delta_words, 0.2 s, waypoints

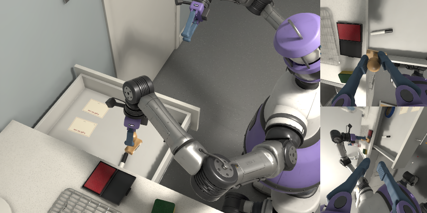R 78 862 1015, -41 42 -81, 19 91 37, 20. L -119 955 627, -19 97 -14, 14 16 98, 23. Camera 1212, -2 79 62, 100 2 0

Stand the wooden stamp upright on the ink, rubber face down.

R right 0 L left 37 up 2 near 34 ccw 1 tipleft 1 close 23
